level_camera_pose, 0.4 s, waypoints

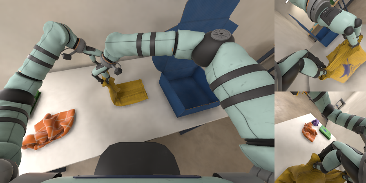R -167 351 300, 0 100 0, -100 0 -8, 1, tips 12 23 104, 17 36 103, 4 37 105. L -196 336 413, 7 100 2, -96 7 -28, 0, tips 12 -29 105, 18 -40 105, 3 -40 104. Base. Head 0 48. Camera 564, 0 82 57, 100 0 0
R458588325500600500400500492001t500500500i500500500m500500500 L451584353507600502404507472000t500500500i500500500m500500500 B500500500 E500500

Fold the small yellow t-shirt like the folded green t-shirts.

R453588323500600500400500490000t505536483i497480487m501489493 L445584351507600502405507470000t506463479i495524485m502510494 B503486488
